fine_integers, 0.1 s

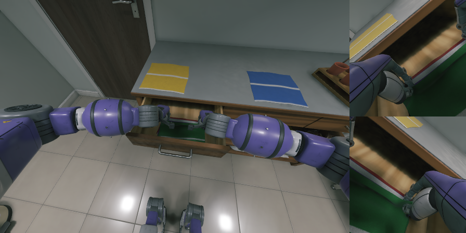R 485 -82 707, 1 0 -100, 100 2 1, 0, tips 17 48 121, 23 61 126, 3 56 124, -13 53 122. L 486 103 709, 1 0 -100, -100 10 -1, 0, tips 17 -49 121, 25 -58 126, 4 -55 123, -13 -53 122. Base. Head 8 56. Camera 177 10 1225, 55 8 -83, 14 -99 0
48525,-8172,70675,21931,22435,72,0,1673,4777,12146,2272,6095,12613,333,5596,12366,-1257,5336,12174,48583,10318,70859,-21086,23231,-125,0,1738,-4868,12099,2486,-5805,12563,410,-5539,12337,-1259,-5268,12185,0,0,0,1402,9776

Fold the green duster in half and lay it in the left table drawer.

48512,-8173,70685,21930,22434,71,0,1573,3777,12246,2072,6095,12413,433,6496,12466,-1257,6536,12174,48569,10339,70859,-21090,23223,-121,0,1538,-3768,12199,2186,-6005,12363,410,-6539,12437,-1260,-6668,12185,0,0,0,1391,9757
